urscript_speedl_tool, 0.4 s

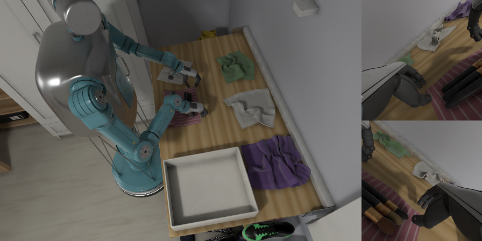R -26 1099 738, 3 99 10, 99 -4 10, 28, tips 15 25 124, 21 69 125, 4 69 125. L -48 1099 949, 5 99 -10, -99 4 -10, 28, tips 15 -25 124, 21 -68 125, 4 -68 125. Base. Camera 1915, -9 84 54, 99 11 0

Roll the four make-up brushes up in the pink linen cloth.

speedl(in_tool([-0.010, -0.006, 0.031, 0.01, -0.02, 0.02]), a=5) # right
rq_move(179) # right
set_thumb([0.000, 0.000, 0.000]) # right
set_index([0.000, 0.000, 0.000]) # right
set_middle([0.000, 0.000, 0.000]) # right
speedl(in_tool([0.001, 0.005, 0.030, -0.01, -0.03, 0.00]), a=5) # left
rq_move(180) # left
set_thumb([0.000, 0.000, 0.000]) # left
set_index([0.000, 0.000, 0.000]) # left
set_middle([0.000, 0.000, 0.000]) # left
set_base([0.000, 0.000, 0.000])
